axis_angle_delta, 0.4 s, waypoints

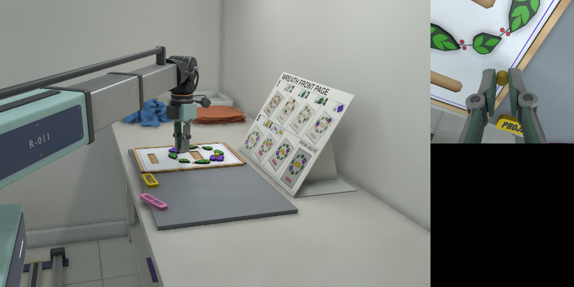R 539 661 77, 0 0 -100, 49 -87 0, 13. Base. Camera 253 -558 476, 29 91 -30, 95 -30 2

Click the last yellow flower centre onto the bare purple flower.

position: 1.1 10.9 -0.6; rotation: 0.98 0.09 0.17 0.2; gripper: 1.1
